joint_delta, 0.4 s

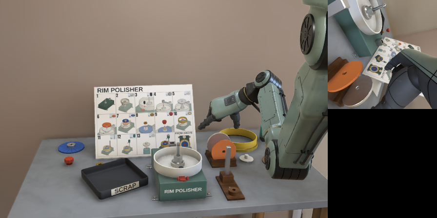R joints 37 27 89 43 -88 -104, 675 -268 132, 53 -25 -81, 44 90 1, 83, tips 19 -13 147, 19 125 148, 8 52 90, -13 49 79. Torso joints 646. Base. Camera -268 572 643, 80 -50 -34, -53 -85 1

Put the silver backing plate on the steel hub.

R508499480512517461499t500500500i500500500m500500500r500500500 B500500500
